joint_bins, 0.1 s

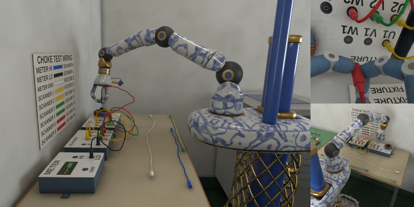R joints 24 57 4 56 11 68 -97, 648 -176 948, 7 21 -97, 32 92 22, 6, tips 0 -19 131, 6 3 130, -6 4 130. Torso joints 568. Base. Camera 413 1010 1210, -3 -98 -21, -100 3 3

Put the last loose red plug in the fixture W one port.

128 134 129 128 129 123 128 0 128 128 128 128 128 128 128 128 128 128 128 128 128
